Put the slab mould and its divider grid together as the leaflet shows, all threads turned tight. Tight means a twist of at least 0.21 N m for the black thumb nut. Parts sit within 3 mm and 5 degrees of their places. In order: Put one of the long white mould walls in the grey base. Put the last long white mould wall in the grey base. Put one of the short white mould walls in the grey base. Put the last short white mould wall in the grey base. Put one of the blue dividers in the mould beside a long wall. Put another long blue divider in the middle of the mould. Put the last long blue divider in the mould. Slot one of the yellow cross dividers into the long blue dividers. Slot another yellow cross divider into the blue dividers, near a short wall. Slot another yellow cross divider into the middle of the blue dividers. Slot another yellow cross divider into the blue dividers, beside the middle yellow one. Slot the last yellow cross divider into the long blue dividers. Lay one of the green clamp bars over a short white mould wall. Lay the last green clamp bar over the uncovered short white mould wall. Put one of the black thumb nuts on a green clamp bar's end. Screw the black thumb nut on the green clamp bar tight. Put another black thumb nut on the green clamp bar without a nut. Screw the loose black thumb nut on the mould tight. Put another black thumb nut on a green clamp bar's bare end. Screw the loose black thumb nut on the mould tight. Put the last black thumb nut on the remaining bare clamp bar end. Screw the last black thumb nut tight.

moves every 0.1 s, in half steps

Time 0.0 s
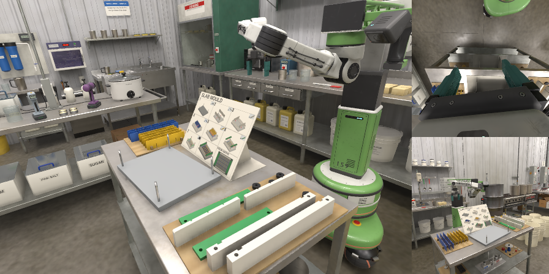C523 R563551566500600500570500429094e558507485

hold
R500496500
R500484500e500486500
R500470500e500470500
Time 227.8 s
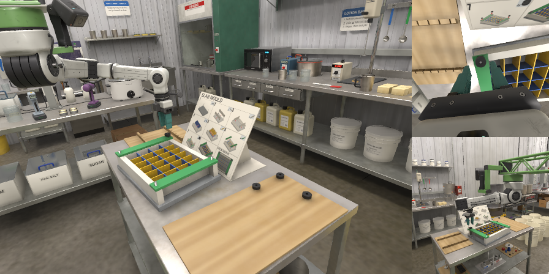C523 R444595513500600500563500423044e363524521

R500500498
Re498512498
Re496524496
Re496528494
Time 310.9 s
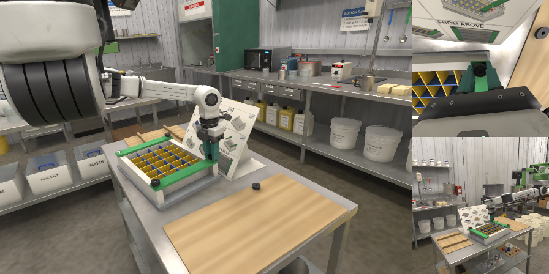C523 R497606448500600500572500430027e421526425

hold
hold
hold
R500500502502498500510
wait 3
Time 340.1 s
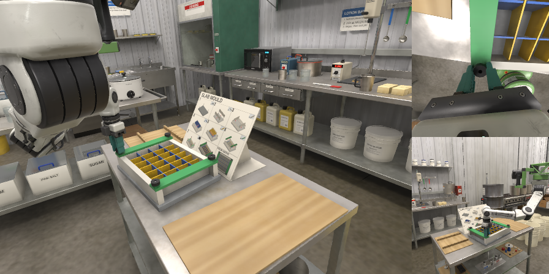C523 R398606475500600500579500439029e384551393

R502502500500592500500e492486505
R502502500500612500500
R502502500500614500500
R502502500500614500500e492482503
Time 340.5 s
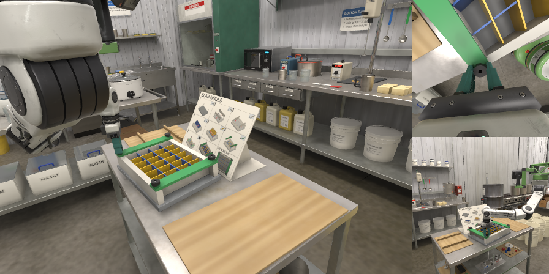C523 R398606475500600500518500402029e382549394

R502502500500614500500
R502502500500614500500
R502502500500614500500e492482503
R502502500500614500500
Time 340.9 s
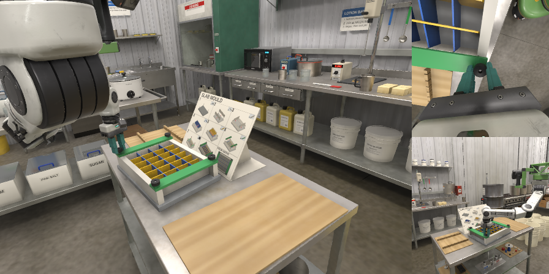C523 R398606475500600500448500415029e381545394

R502502498500612500500
R502502498500612500500
R502502498500614500500e494486500
R502502498500614500500
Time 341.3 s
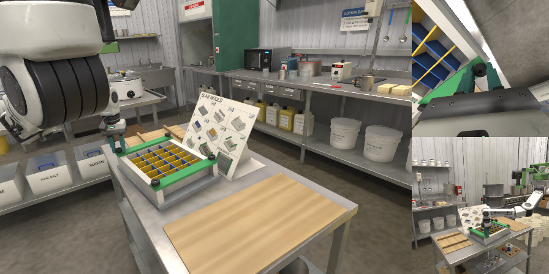C523 R398606475500600500400500491029e380542395

R502502498500614500500
R502502498500614500500e496488500
R500502498500614500500
R500502498500612500500
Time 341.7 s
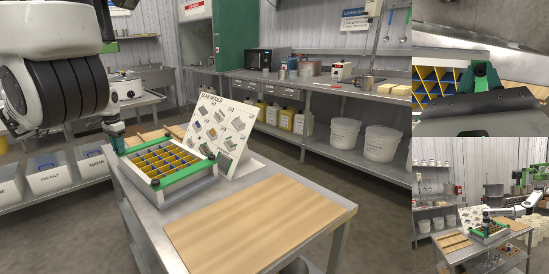C523 R398606475500600500426500567029e379539395

R500502498500612500500e496488502
R500502498500614500500
R500502498500614500500
R500502498500614500500
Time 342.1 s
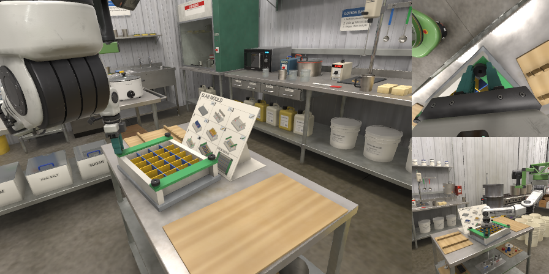C523 R398606475500600500489500599029e379537396

R500502500500614500500e498488502
R500502500500612500500
R500502500500612500500
R500502500500614500500
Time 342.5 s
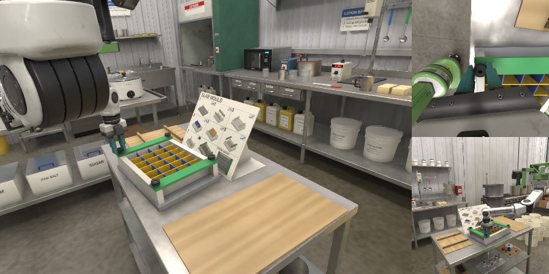C523 R398606475500600500573500568029e378535396

R500502500500606500500e498490502
R500502500500568500500
R500502500500526500500
hold
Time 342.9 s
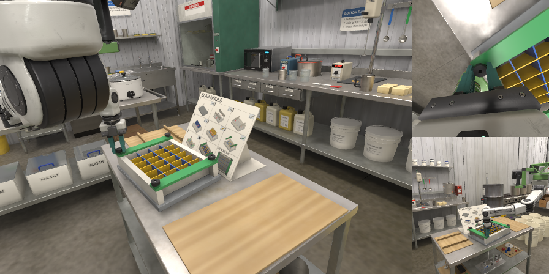C523 R398606475500600500597500523029e378534396

hold
R500502500500500500510
R500502500500500500509
hold
R500502500500498500500
hold
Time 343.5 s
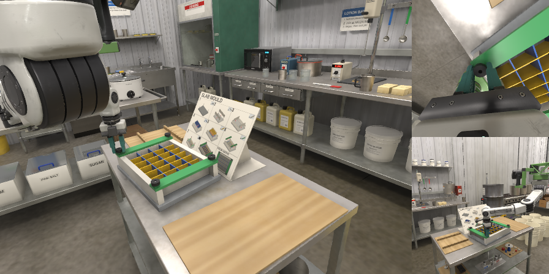C523 R398606475500600500597500523030e378534396

hold
hold
R500498500
R500498500500492500500
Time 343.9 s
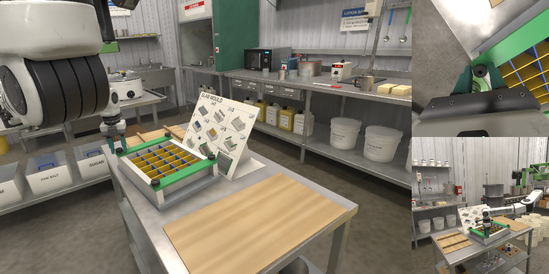C523 R398606475500600500597500524038e378534396

R500498500500454500500
R500498500500414500500
R500500500500394500500e502506502
R500500500500392500500
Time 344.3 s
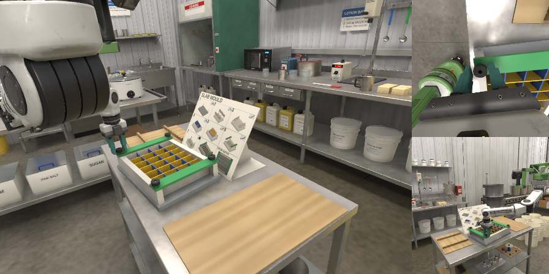C523 R398606475500600500566500575038e378535396

R500498500500390500500
R500498500500390500500e502506500
R500500500500390500500
R500498500500390500500
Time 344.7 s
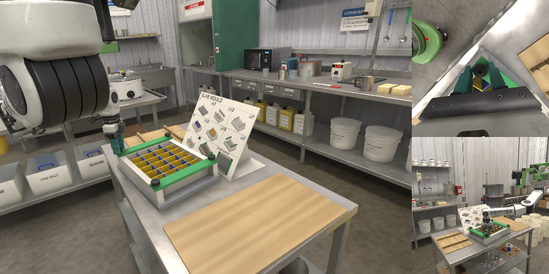C523 R398606475500600500491500600038e379537396

R500500498500390500500e500508496
R500500500500390500500
R500500500498390500500
R502498500498390500500
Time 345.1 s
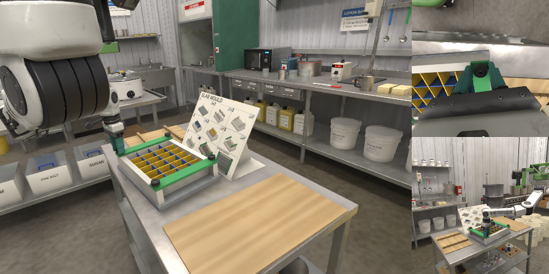C523 R398606475500600500422501563038e379539395

R502498500500390500500e502508498
R500500500500390500500
R498500500500390500500
R500500500500392500500e502508498
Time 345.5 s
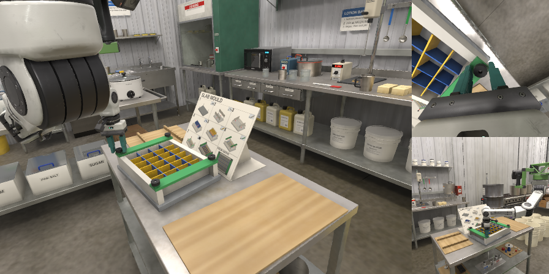C523 R398606475501600500401501487038e380542395

R500498500500392500500
R500498498500390500500
R502500498500390500500
R500500500500390500500e506514498
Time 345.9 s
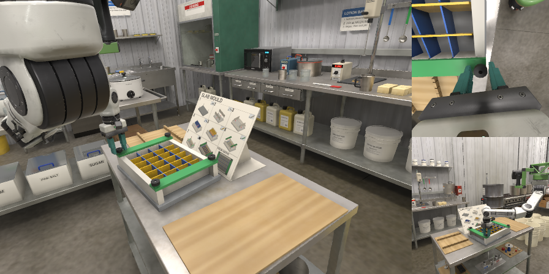C523 R398606475500600500440501420038e381545394

R500498500500390500500
R500500500500390500500e506512500
R500500500500390500500
R498498500500390500500
